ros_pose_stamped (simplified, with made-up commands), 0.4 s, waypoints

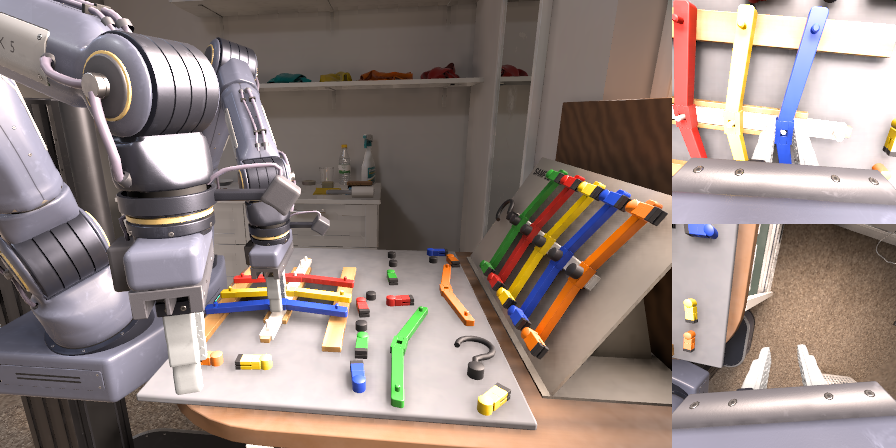R 381 -428 984, 0 0 -100, 34 -94 0, 34. L 357 -75 863, 2 9 -100, 0 -100 -9, 21. Base. Camera 544 -708 1190, -12 95 -27, 99 12 -2
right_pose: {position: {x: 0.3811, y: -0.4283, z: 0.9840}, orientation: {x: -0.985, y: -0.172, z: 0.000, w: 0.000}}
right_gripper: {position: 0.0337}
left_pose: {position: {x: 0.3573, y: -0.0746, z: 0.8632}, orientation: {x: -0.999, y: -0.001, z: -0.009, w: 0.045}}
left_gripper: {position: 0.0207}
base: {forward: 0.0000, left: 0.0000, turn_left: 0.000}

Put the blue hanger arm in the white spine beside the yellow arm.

right_pose: {position: {x: 0.3817, y: -0.4286, z: 0.9837}, orientation: {x: -0.985, y: -0.172, z: 0.001, w: 0.000}}
left_pose: {position: {x: 0.3580, y: -0.0758, z: 0.8601}, orientation: {x: -1.000, y: -0.002, z: -0.011, w: 0.025}}
left_gripper: {position: 0.0000}
base: {forward: -0.0002, left: -0.0001, turn_left: 0.000}
